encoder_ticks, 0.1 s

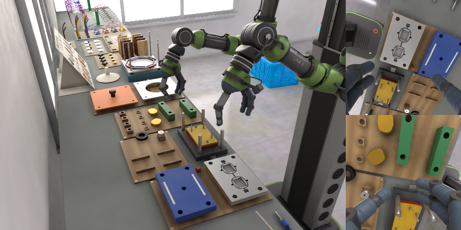R joints 6 0 105 15 -72 155, 513 -243 151, -6 -1 -100, -95 -31 6, 37, tips 0 -27 145, 12 27 146, -12 26 146. L joints -13 -2 127 -17 -88 -157, 467 165 263, 0 0 -100, 97 26 0, 87, tips 0 53 145, 12 -51 147, -12 -51 147. Torso joints 784. Base. Camera 884 830 737, -28 -81 -52, -94 34 -3
2120,2051,3244,2224,1228,3816,37,0,-27,145,12,27,146,-12,26,146,1900,2022,3493,1850,1044,259,87,0,53,145,12,-51,147,-12,-51,147,784,0,0,2048

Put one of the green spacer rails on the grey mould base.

2204,2048,3160,2234,1333,3788,37,0,-27,145,12,27,146,-12,27,146,1899,2022,3493,1849,1043,259,88,0,53,145,12,-51,147,-12,-52,147,784,0,0,2048
